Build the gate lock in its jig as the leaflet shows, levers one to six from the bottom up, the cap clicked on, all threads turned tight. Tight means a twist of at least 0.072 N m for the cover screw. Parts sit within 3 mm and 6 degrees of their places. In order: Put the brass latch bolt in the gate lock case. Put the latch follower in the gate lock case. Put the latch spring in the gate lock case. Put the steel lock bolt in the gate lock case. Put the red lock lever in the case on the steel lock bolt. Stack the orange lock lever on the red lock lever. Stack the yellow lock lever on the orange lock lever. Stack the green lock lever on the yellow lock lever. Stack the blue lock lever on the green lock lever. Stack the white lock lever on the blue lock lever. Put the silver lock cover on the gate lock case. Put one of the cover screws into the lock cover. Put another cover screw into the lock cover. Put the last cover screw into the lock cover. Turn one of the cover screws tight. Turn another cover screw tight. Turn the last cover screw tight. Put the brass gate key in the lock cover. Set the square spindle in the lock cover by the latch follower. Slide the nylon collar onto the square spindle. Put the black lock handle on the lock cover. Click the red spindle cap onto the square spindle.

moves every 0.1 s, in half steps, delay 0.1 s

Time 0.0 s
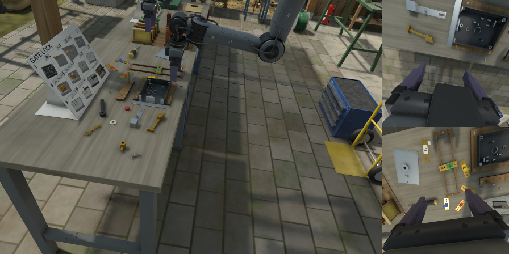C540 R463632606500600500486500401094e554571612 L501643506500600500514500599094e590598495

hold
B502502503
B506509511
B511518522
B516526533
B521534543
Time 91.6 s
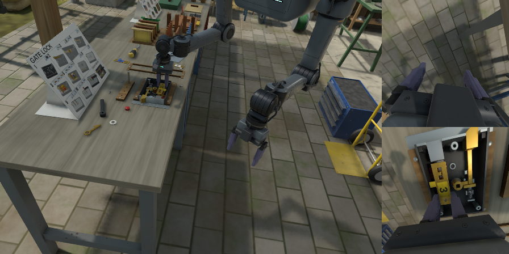C540 R485681543500600500401500513028e558619588 L564666413488598487427500568094e630623487

hold
hold
hold
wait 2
R498508501
R500516503500498500500
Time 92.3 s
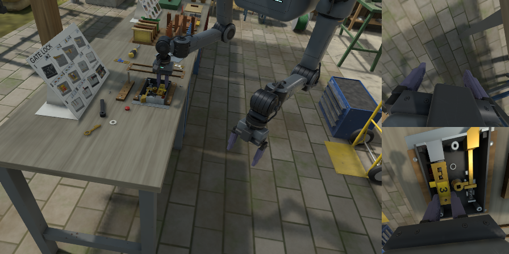C540 R485681543500600500401500513028e559619587 L564666413488598487427500568094e630623487

hold
hold
hold
R500500500
hold
hold
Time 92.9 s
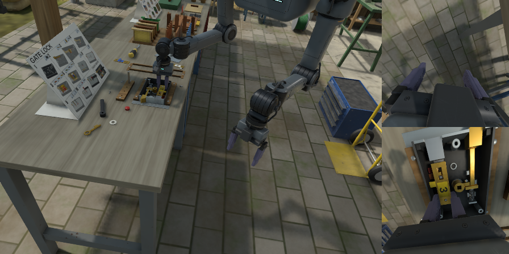C540 R485683544500600500401500512028e560619585 L564666412488598487427500568094e630623487

hold
R499510498
R499520498
R500514500
R500504500
hold
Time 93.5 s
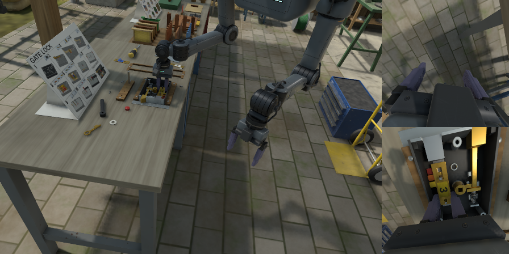C540 R485686544500600500401500512028e561620582 L564666412488598487427500568094e630623487

hold
hold
R500500500500500500510
R500500500500500500505
hold
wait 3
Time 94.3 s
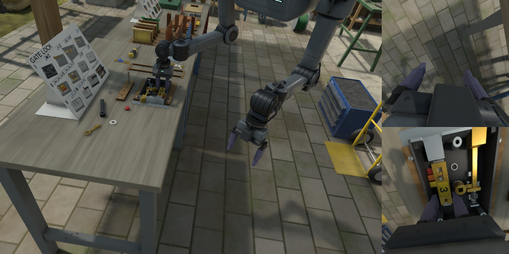C540 R485686544500600500401500512037e561620582 L564666413488598487427500568094e630623487

hold
hold
R500488500
R500474500
R500460503
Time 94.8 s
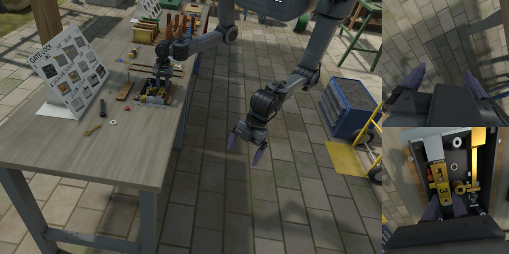C540 R485685543500600500401500512033e561620583 L564666412488598487427500568094e630623487

R498454501
R500462500
R502472499
R502484499
hold
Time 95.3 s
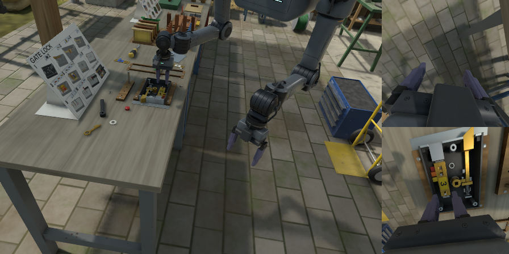C540 R485675544500600500401500512033e555619593 L564666413488598487427500568094e630623487

hold
hold
B498499495
B493494482
B486488464
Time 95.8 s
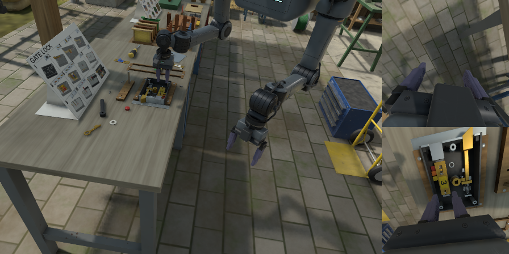C540 R485674545500600500401500514033e555619594 L563666413488598487428500569094e630623487

B479483450
B476480442
B476480442
B479483448
B484487462
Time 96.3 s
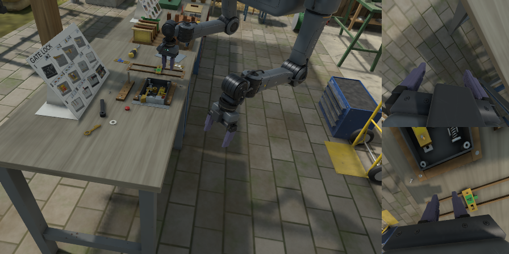C540 R491674582500600500406500533033e567619614 L540666437486598490443500582094e622623495

B492493480
hold
hold
hold
hold
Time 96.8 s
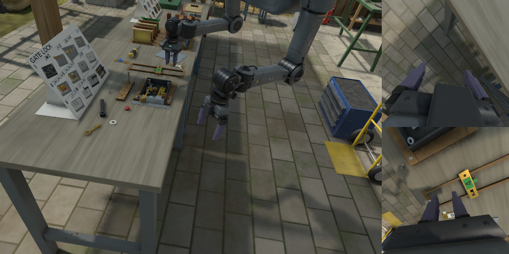C540 R494674591500600500407500538033e574619621 L536666444485598491447500585094e619623498

hold
hold
R486500499500492500500
R467500499500482500500
R448500495500472500500
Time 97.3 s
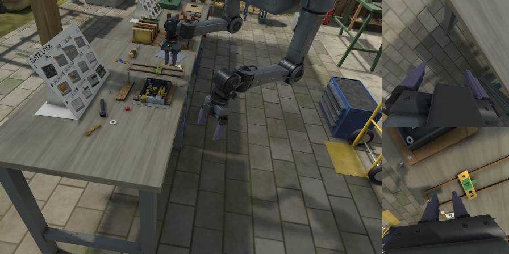C540 R492675591500600500406500534033e573619621 L536666444485598491447500585094e619623498

R435504493500464500500
R437516494500466500500
R448530495500472500500
R472536498500482500500
R490532501
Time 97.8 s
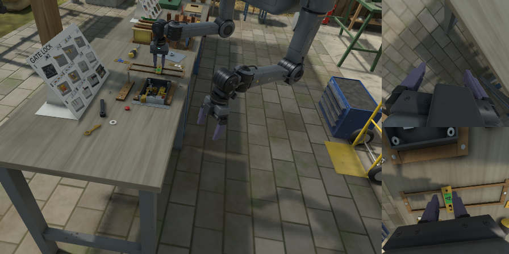C540 R476679590500600500400500506033e562622611 L535666444485598491447500585094e619623498

R498518501
R500506500
hold
hold
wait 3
R502510499
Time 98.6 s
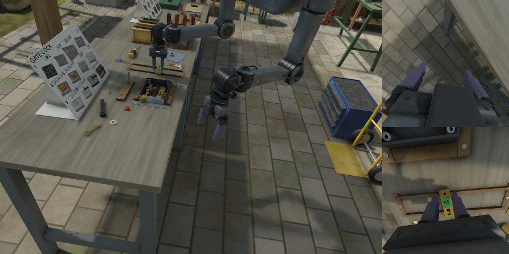C540 R476683590500600500400500504033e561622607 L536666444485598491447500585094e619623498

R502520499
R502524499
R502520499500498500500
R502512499
R500504500
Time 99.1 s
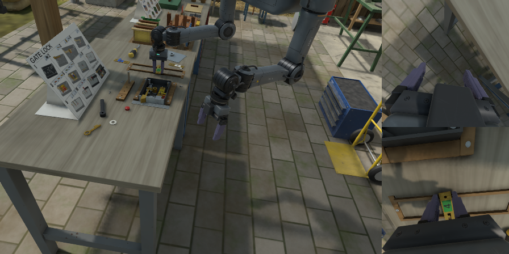C540 R476687589500600500400500504033e562622604 L536666444485598491447500585094e619623498

hold
R500500500500500500467
hold
hold
hold
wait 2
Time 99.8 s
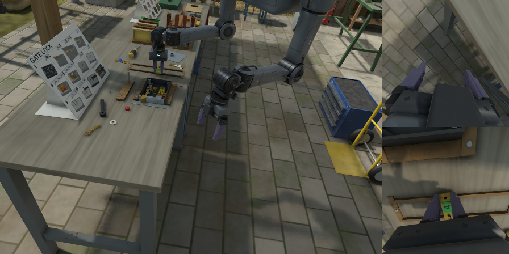C540 R476688589500600500400500504028e562622604 L536666444485598491447500585094e619623498

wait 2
R498482501
R500460500500498500500
R501444492500482500500
R504440480500464500500
R506460473500448500500
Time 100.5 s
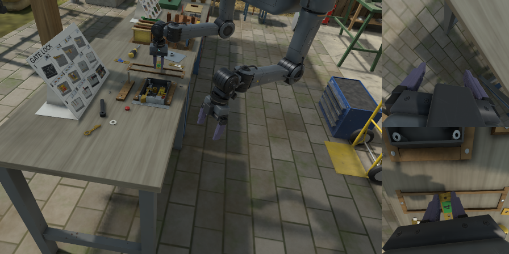C540 R476678588500600500400500494028e561622609 L536666444485598491447500585094e619623498

R506482468500436500500
R508494464499432498500
R507498462499432498500
R505500463500432500500
R507500465500434500500
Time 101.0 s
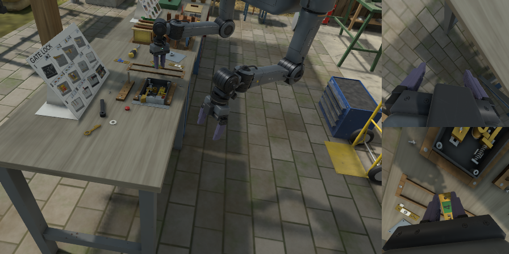C540 R478674579500600500422500437028e562622611 L536666444485598491447500585094e619623498

R507500465500434500500
R505500463498432501500
R505500463498432501500
R508500464500434500500
R507498465500434500500
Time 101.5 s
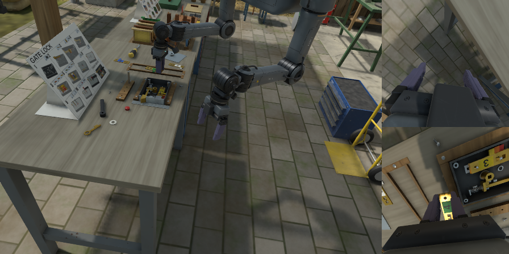C540 R480674569500600500476500403028e562622608 L536666444485598491447500585094e619623498

R508498467500432500500
R509500465500432500500
R508500464500434500500
R505500463500434500500
R504500465500432500500
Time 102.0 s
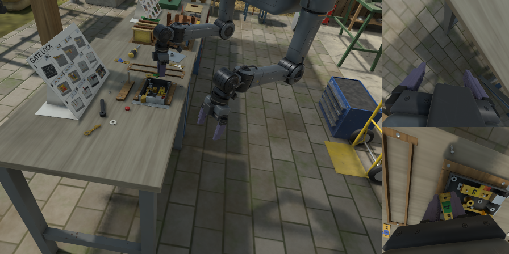C540 R482674559500600500540500408028e561622605 L536666444485598491447500585094e619623498

R507500465500432500500
R508498464500434500500
R507498465500434500500
R507502465500434500500
R506510468498436501500
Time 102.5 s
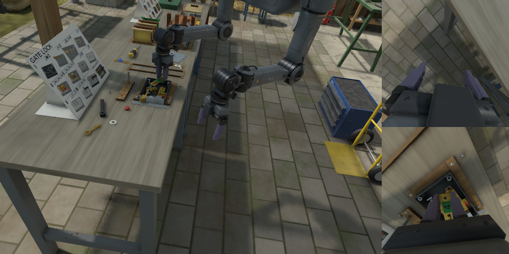C540 R484674549500600500587500451028e558623601 L536666444485598491447500585094e619623498

R506518471498444501500
R504528480500462500500
R502532490500482500500
R500520497499494498500
R500506500
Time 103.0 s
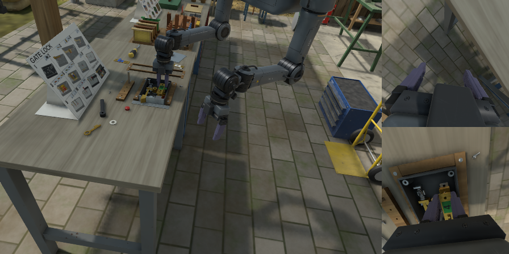C540 R485681544500600500599500486028e554623600 L535666444485598491447500585094e619623498

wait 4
R500500500
hold
hold
R500508503501498502500
R500516506
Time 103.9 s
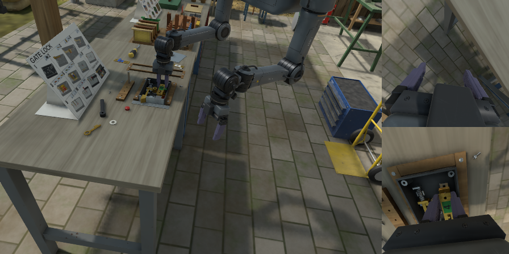C540 R485681544500600500599500487028e554623600 L536666444485598491447500585094e619623498

hold
hold
R502500499
hold
hold
R500508500
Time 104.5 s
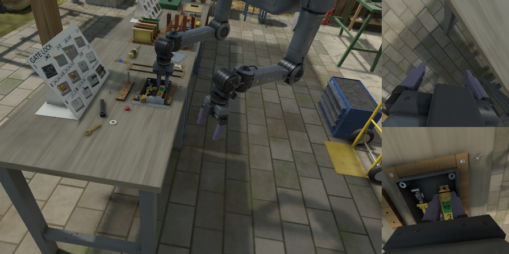C540 R485683544500600500599500487028e554623601 L536666444485598491447500585094e619623498

R500514500
hold
R500502500
hold
hold
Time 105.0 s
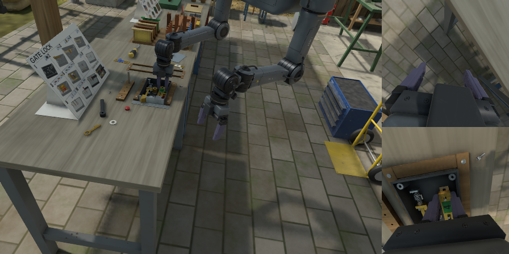C540 R485685545500600500599500487028e553623602 L536666444485598491447500585094e619623498

hold
R498500501500500500510
R498500501500500500505
R500500500
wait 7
R500480500
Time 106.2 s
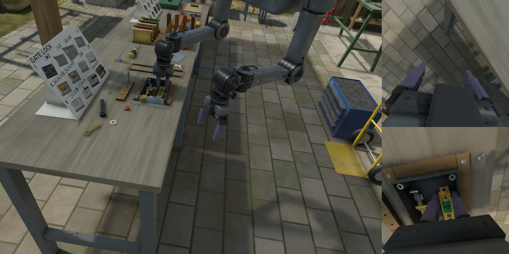C540 R485685545500600500599500487033e553623602 L536666444485598491447500585094e619623498

R495460504500498500517
R480452520500486500500
R463454543500474500500
R446470563500464500500
R436490575500458500500
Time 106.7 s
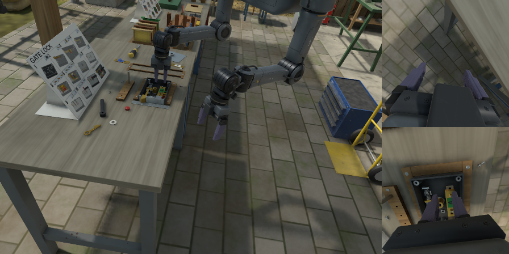C540 R481676549499600500600501498038e555622598 L536666444485598491447500585094e619623498

R431498579502456499500
R431498579500454500500
R433500578501454502500
R432500581501454502500
R431498582501454502500
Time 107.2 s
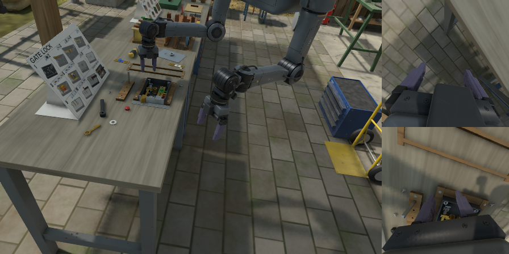C540 R463675571500600500592500539050e546622594 L536666444485598491447500585094e619623498

R431498579500454500500
R432500581500454500500
R432500581501454502500
R432500581501456502500
R432498581500456500500
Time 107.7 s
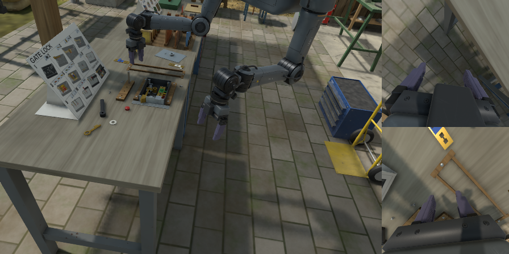C540 R444675593500600500566500575050e527618599 L536666444485598491447500585094e619623498

R431498579500454500500
R434502576501456502500
R443522566501462502500
R458542550500472500500
R478548530500486500500
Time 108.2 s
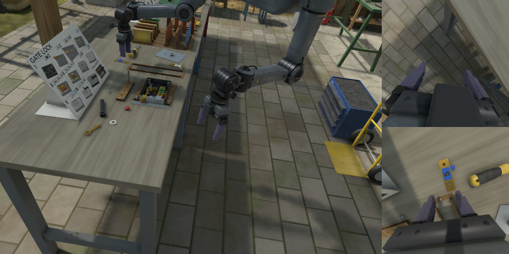C540 R426676614500600500530500595050e507606618 L535666444485598491447500585094e619623498

R492542509
R500526497
hold
R500500500
hold
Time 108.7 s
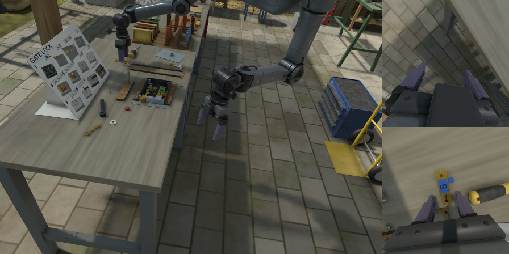C540 R423685618500600500524500597050e502601622 L536666444485598491447500585094e619623498

hold
R500500500500498500500
R500500500
hold
hold
R497512500
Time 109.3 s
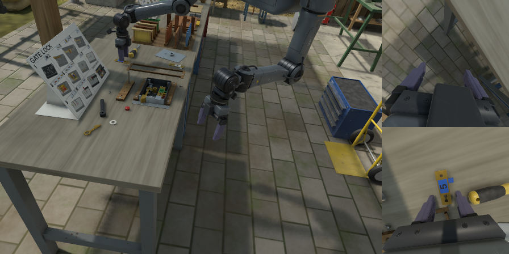C540 R423685618500600500523500597050e502602623 L536666444485598491447500585094e619623498

R496522501
R497524500
R500520500
R500512500
R500504500
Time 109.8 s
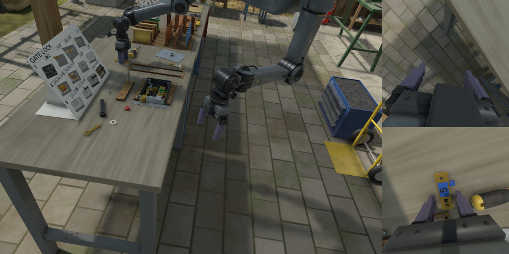C540 R423690618500600500523500597050e501600622 L535666444485598491447500585094e619623498

hold
R500500500500500500460
R500500500500500500460
R500500500500500500460
R500500500500500500460
R500500500500500500467
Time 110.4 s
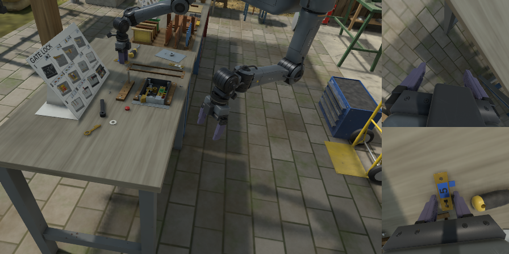C540 R422690618500600500524500597033e501600622 L536666444485598491447500585094e619623498

hold
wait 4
R500482500
R502460499
R505438490498504501500
R514428477500510500500e527528476
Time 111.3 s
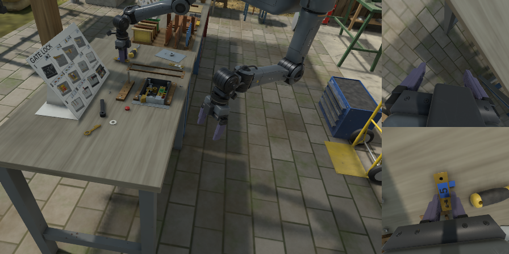C540 R423686618500600500524500597028e502601623 L536666444485598491447500585094e619623498

R534448454500522500500e540542449
R554476428499534498500e554550431
R562494416500542497500e562548425
R561500415500542497500
R561500415500542500500
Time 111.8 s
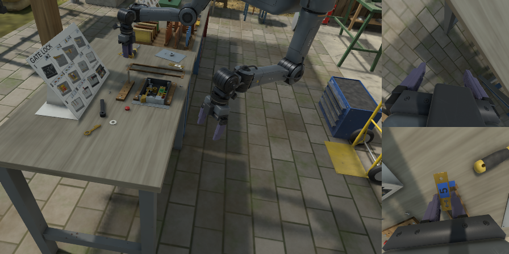C540 R433674603499600500547500588028e514612609 L536666444485598491447500585094e619623498

R561500415500542500500
R562502413499542498500
R561502415499542498500
R561500415500542500500
R559500416500542500500
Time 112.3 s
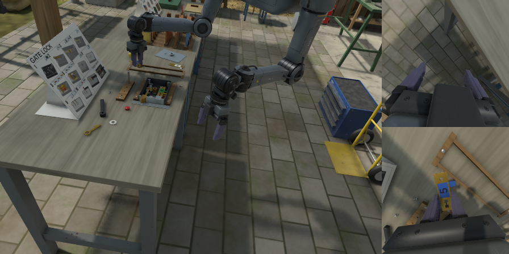C540 R450675580500600500578500563028e533619595 L536666444485598491447500585094e619623498

R559500416500542500500
R561500415500542500500
R561500415499540498500
R559502416499540498500
R559500416500542500500
